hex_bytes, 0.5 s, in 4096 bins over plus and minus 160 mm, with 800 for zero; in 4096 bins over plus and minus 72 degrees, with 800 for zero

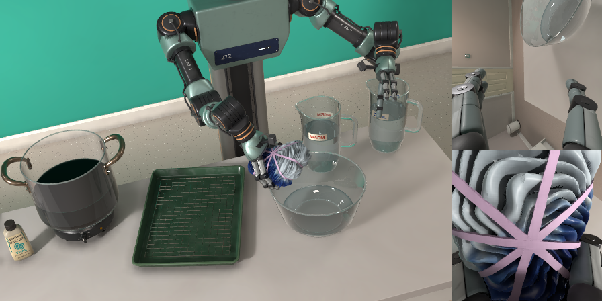R 20 1187 1364, 52 83 -19, -46 9 -89, 83, tips 0 -57 144, 12 47 147, -12 41 146. L 345 1116 1551, -15 57 -81, -8 81 59, 126, tips 0 75 145, 12 -74 147, -12 -74 147. Camera 1414, -7 62 78, 99 11 0

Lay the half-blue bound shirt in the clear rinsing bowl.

9F74E5B139397A767EA958008847FF80079E7EF80079B7F0800800800800800800000800800800800800800800800800
